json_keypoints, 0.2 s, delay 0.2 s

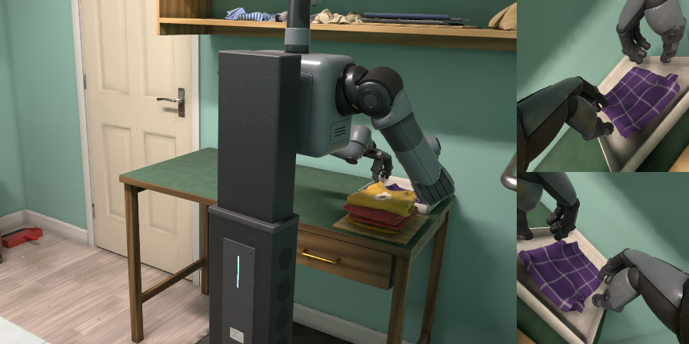R 651 -168 84, 21 2 -98, 95 25 21, 31, tips 17 23 124, 26 71 125, 6 71 125, -15 71 121. L 638 -16 81, 21 2 -98, -95 22 -20, 32, tips 17 -23 124, 26 -71 125, 6 -71 124, -15 -71 121. Base. Camera -1089 -742 637, 77 57 -29, 61 -79 3
{"right": {"points": [625.2, -170.2, 201.1, 626.3, -174.6, 78.5, 674.9, -161.7, 89.2], "thumb": [16.7, 22.8, 123.7], "index": [25.7, 70.7, 124.7], "middle": [5.6, 70.8, 124.8], "ring": [-14.7, 71.0, 121.3]}, "left": {"points": [612.6, -18.2, 198.3, 613.4, -9.7, 75.8, 663.0, -21.4, 86.4], "thumb": [16.6, -22.6, 123.7], "index": [25.7, -70.8, 124.7], "middle": [5.6, -71.2, 124.5], "ring": [-14.8, -71.5, 121.2]}, "base": [0.0, 0.0, 0.000]}

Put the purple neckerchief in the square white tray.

{"right": {"points": [620.7, -169.0, 242.5, 617.8, -172.8, 118.6, 676.2, -158.3, 132.2], "thumb": [16.6, 16.4, 123.7], "index": [25.8, 77.3, 124.7], "middle": [5.6, 77.5, 124.8], "ring": [-14.9, 77.7, 121.3]}, "left": {"points": [607.9, -7.0, 240.2, 604.0, -0.7, 116.5, 662.7, -14.7, 129.3], "thumb": [16.6, -16.1, 123.7], "index": [25.8, -76.5, 124.7], "middle": [5.6, -76.9, 124.5], "ring": [-14.9, -77.2, 121.3]}, "base": [-0.1, 0.0, 0.000]}
